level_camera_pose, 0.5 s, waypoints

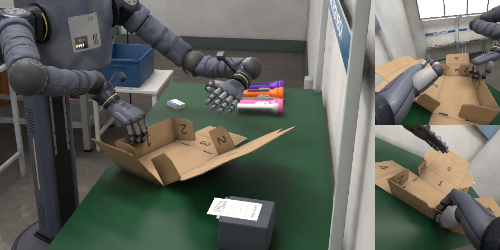R -146 657 1532, 25 97 4, 80 -18 -58, 0, tips 14 38 124, 17 50 125, 4 51 124, -12 49 122, -27 50 109. L 61 583 1559, -60 76 -25, 12 39 91, 48, tips 49 -85 64, 27 -143 97, 4 -153 102, -17 -145 97, -39 -125 83. Base. Camera 1478, 0 37 93, 100 1 0
R463664633525597504580482442000t500500500i500500500m500500500r500500500l500500500 L515646640440576475512539591048t500500500i500500500m500500500r500500500l500500500 B500500500

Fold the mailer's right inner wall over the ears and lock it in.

R463666632525597504580482442000t502523490i503485493m500498499r501497499 L512651635441576475512539591049l500499499
